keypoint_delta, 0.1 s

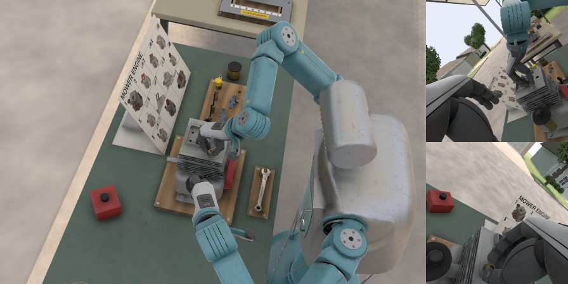R 92 1145 798, 0 100 0, -82 0 57, 12, tips 15 33 124, 21 60 125, 3 60 125. L 62 1042 565, -8 94 33, 22 34 -91, 82, tips 15 2 125, 21 -96 126, 4 -96 125. Base. Camera 2169, 7 81 58, 100 -9 0

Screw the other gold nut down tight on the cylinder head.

R502500501510500513490500484t500500500i500500500m501501500 L500500500500499500500500500t500500500i500500500m500499500 B500500500
